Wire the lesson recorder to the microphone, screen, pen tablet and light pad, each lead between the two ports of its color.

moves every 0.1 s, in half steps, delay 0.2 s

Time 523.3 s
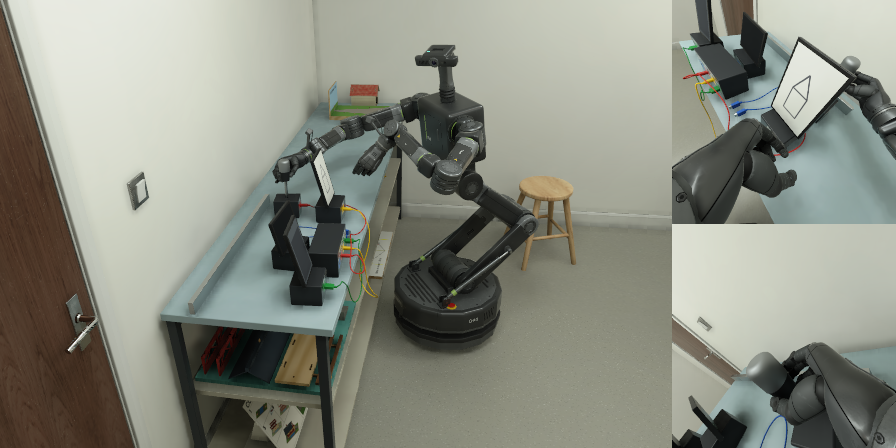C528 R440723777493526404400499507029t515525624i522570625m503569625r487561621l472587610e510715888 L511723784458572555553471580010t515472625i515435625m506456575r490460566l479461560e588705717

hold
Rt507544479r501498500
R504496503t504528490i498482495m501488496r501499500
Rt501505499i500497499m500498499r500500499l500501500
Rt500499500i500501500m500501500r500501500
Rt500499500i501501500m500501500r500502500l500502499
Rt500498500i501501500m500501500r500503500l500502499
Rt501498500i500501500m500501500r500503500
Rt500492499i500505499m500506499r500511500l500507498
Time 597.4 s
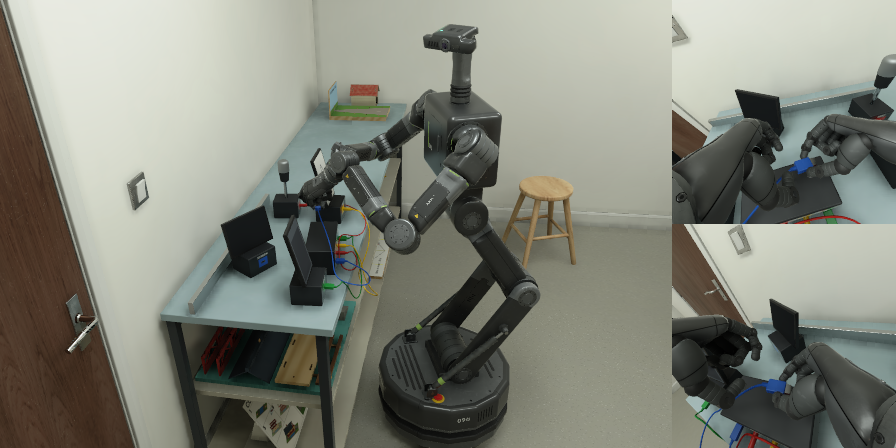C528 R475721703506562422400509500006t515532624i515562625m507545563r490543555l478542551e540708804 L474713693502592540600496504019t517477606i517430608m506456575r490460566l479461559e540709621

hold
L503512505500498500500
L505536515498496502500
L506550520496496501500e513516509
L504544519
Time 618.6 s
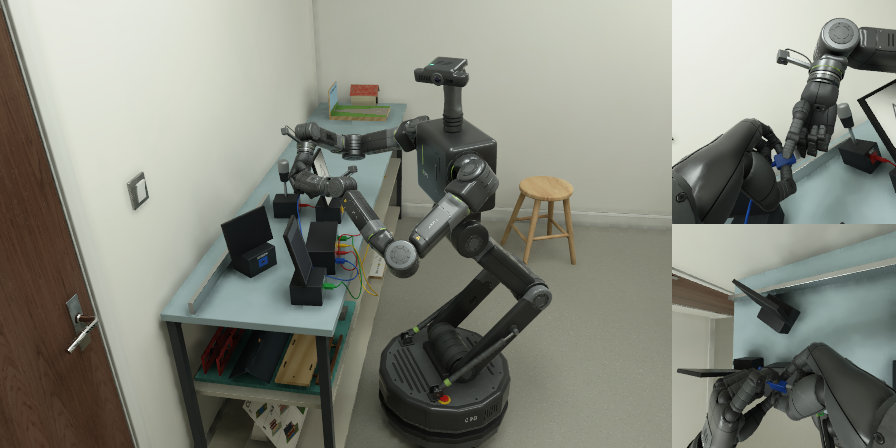C528 R464704704534533412436577504008t515530624i515564625m507543572r490541564l479539558e509706799 L462707702462575554572561467006t518468606i518439608m506455562r490457555l478458550e539722611

hold
Rt500499500i500501500r500499501
R501494506t500498500i500502500r500499501
R497490516
R490484533
R483480548 L502498498
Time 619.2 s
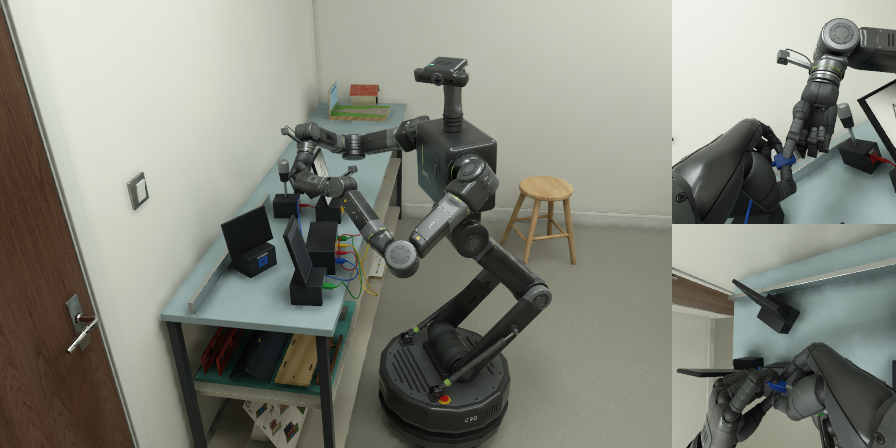C528 R464704705534533412436577504010t515529624i515565625m506543574r490540566l479539559e509705800 L462707702462575554572561467006t518468606i518439608m506455562r490457555l478458550e539722611

R479470537504500503500 L501506472495500493500
R476460508509500506500 L496518436489500482500
R475454483513500509500 L487522418487500473500t500489494i503514492e501446443
R472454476515500509500 L480516425486500467500t500490494i502513493e489440461
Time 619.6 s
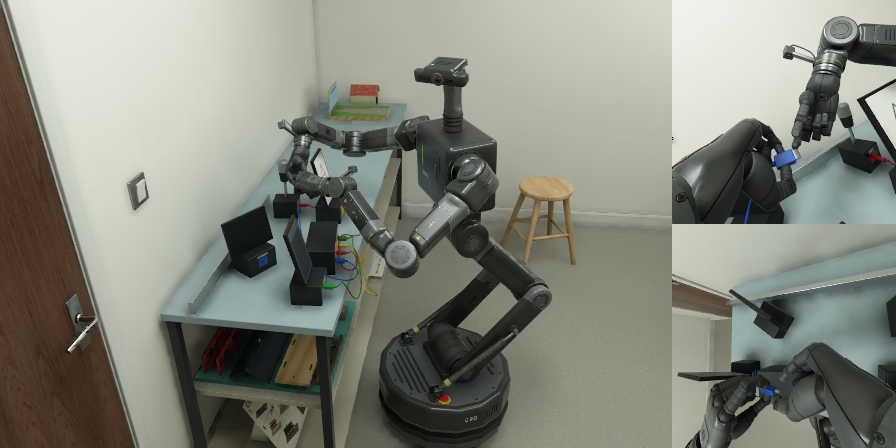C528 R461700713534534412436576505011t515528624i515565625m506543574r490540566l479539559e510703802 L462707701463576553573559466006t518468606i518439608m506455562r490457555l478458550e539721610

R471456480515500509500 L475506442486500465500
R473456482513502509500 L471498460487498463500t501489494i503514493
R471458482510502510500 L469494472489496463500t500488493i503515491
R469458480510502510500 L470488478493494462500t500490494i502513493
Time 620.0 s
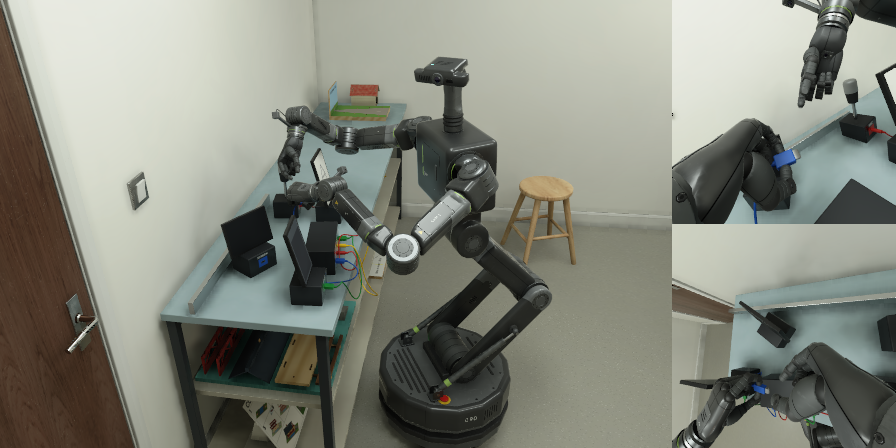C528 R454691709532545417431571512011t515528624i515565625m506543574r490540566l479539559e501694793 L458712684484588545585535461006t518468606i518439608m506455562r490457555l478458550e536708602

R466464477510500510500 L472486484495490464500
R465468473510502510500 L476484489499486465500i500513493
R461476472508502510500 L482484497502482468500
R461480470506502509500 L490484500503476472500
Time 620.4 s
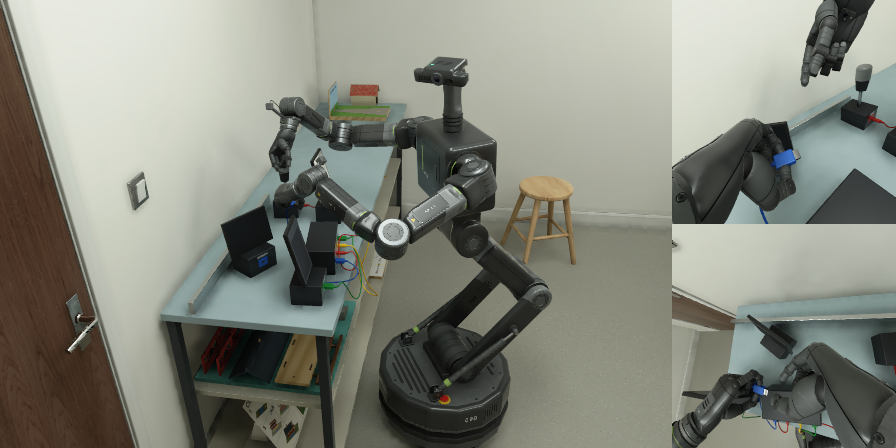C528 R446684705528553420426565518011t515528624i515565625m506543574r490540566l479539559e496687784 L453710680506591541593510465006t517468606i518439608m506455562r490457555l478458550e529698608

R462490466506502509500 L495486503504472478500
R462496464504502511500 L501490504505468483500
R463506462502502511500 L505498507507464487500
R465510461500502508500 L509504506505462493500
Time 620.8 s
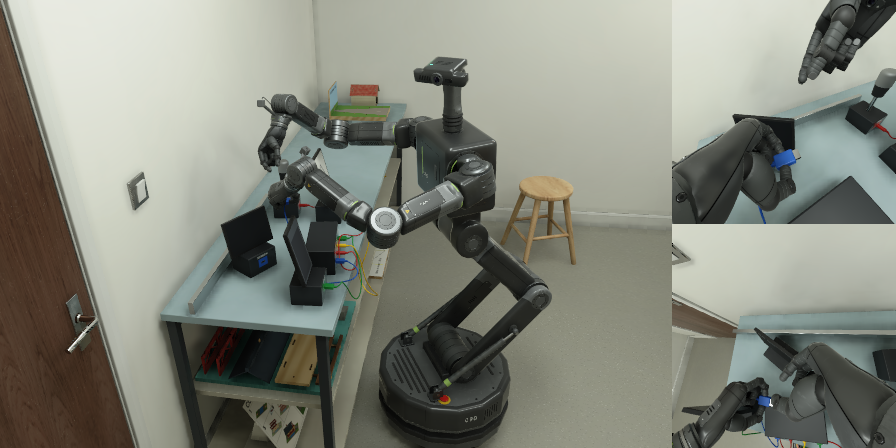C528 R438681698523559422423559522011t515528624i515565625m506543574r490540566l479539559e492683776 L450708681515588546598492482006t517468606i518439608m506455562r490457555l478458550e526694611

R469514459501502506500 L509512504505462497500
R472516458499500506500 L508518502502462500500e508510489
R473520458499500506500 L507528497500462500500
R475524459499500506500 L503536493498462502500
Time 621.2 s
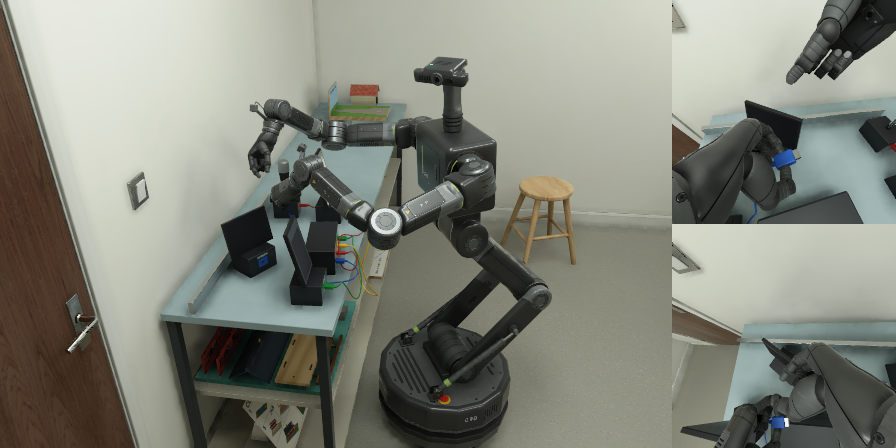C528 R431684691520560423420556522011t515528624i515565625m506543574r490540566l479539559e491682770 L451709682508585552599488504006t517468606i518439608m506455562r490457555l478458550e527696610

R477526459497502506500 L500546490497462504500
R477528461 L495554485495464505500
R477530463497500504500 L490564480493464507500
R479530463497500504500 L484572477493464507500
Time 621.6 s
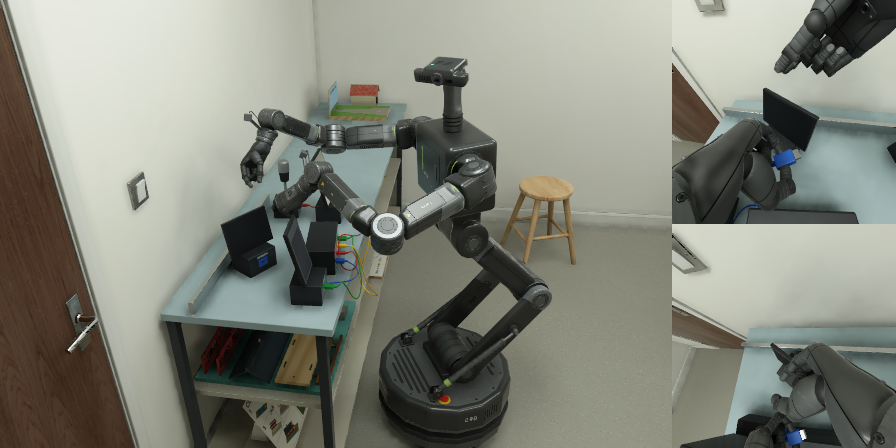C528 R425689683518560422418553521011t515528624i515565625m506543574r490540566l479539559e490683762 L451716681493586551594489531006t517468606i518439608m506455562r490457555l478458550e529700609

R480534466497500504500 L479578471493466507500
R480536468 L476584467491470506500e508532514
R479538471499500504500 L471586462491472506500e505530515
R481540474 L469588459491474504500i503514493e504530519
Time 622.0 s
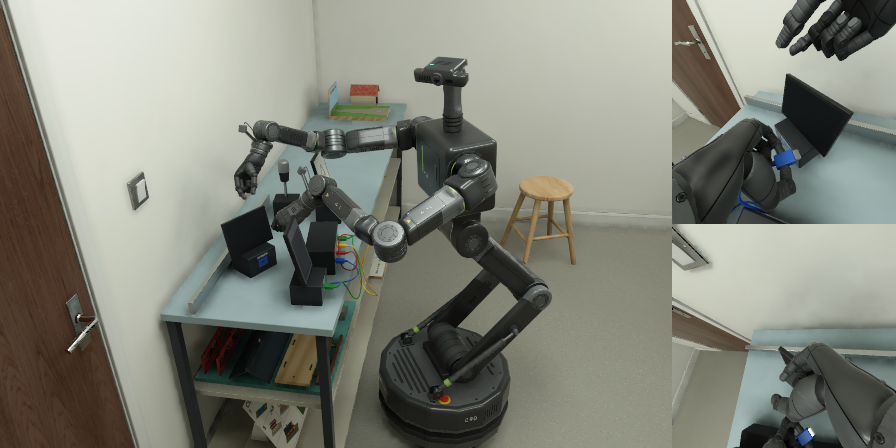C528 R420695675517559421417552520011t515528624i515565625m506543574r490540566l479539559e490685755 L447731676477587543584495554006t517468606i518439608m506455562r490457555l478458550e530707611

R483536480498502502500 L472576466493480505500t502487493i504516491
R489526486498502502500 L479556473495486503500t502484491i504518489
R495512495 L487530483497492504500t502483490i504519488
R500504498 L497510493498496502500t501487493i503516491
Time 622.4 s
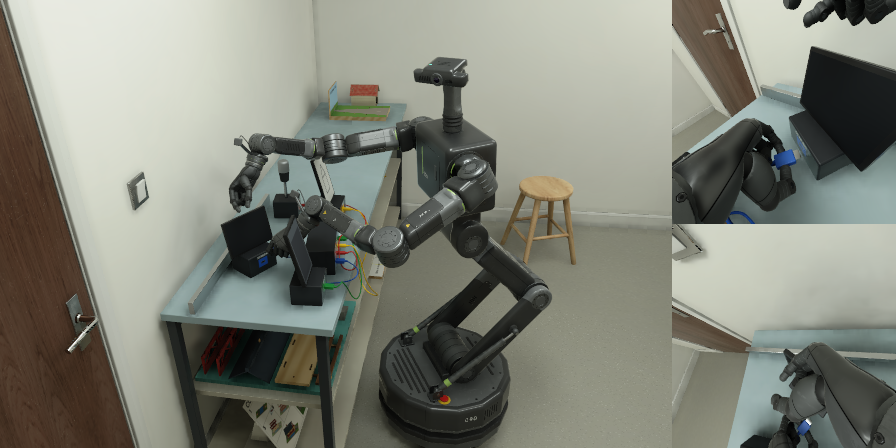C528 R415705669516558420416551520011t515528624i515565625m506543574r490540566l479539559e490688748 L439750667467589532572502569006t518468606i518439608m506455562r490457555l478458550e532714615

Lt501490494i503513493
Li501513493
L502498500
hold
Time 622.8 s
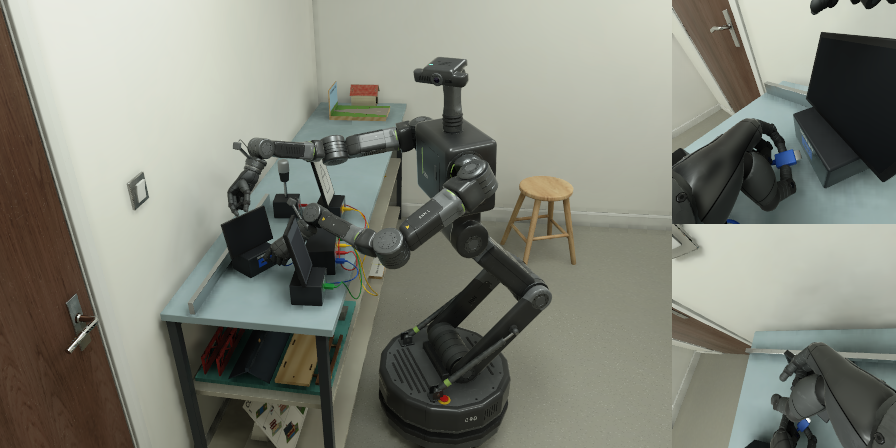C528 R414706669516558420416550520011t515528624i515565625m506543574r490540566l479539559e490688748 L438753665465589530571504571006t517468606i522439609m506455562r490457555l478458550e532715616

hold
R504496501 L502498502
R504494501
hold
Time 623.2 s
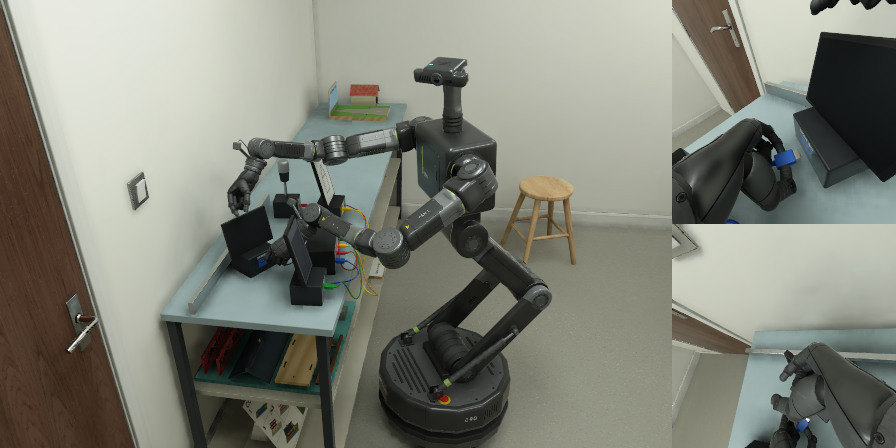C528 R414706669516558420416551520011t515528624i515565625m506543574r490540566l479539559e490688748 L438753665465589530571504571006t518468606i519439609m506455562r490457555l478458550e532715616

hold
hold
hold
R502508500 L491508496504498499500
R502518502 L481520492507498497500
